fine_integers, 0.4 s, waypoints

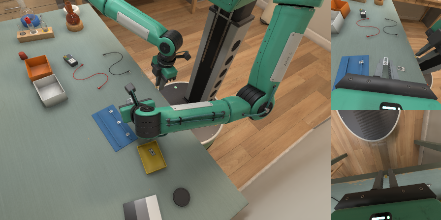R 340 38 8, 12 -2 -99, 13 99 0, 16. L 501 62 46, -26 -77 -58, -95 32 0, 15. Camera 731 430 631, -43 -37 -82, -75 66 9
33980,3805,817,2026,30093,-184,1600,50108,6189,4568,13308,-18545,6837,1522

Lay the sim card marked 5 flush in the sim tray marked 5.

33493,3845,334,1739,25958,-552,1600,50094,6184,4580,13310,-18546,6834,967
